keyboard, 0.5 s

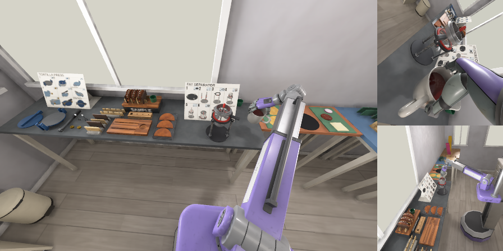R 456 573 625, 12 96 27, -97 5 23, 92, tips 15 -6 122, 21 103 119, 4 97 123, -13 94 120, -28 94 102. Base. Head 5 48. Camera 780, 0 74 67, 100 0 0

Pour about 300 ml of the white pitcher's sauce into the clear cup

> a65 r85 w23 i3 e10 j5 x15
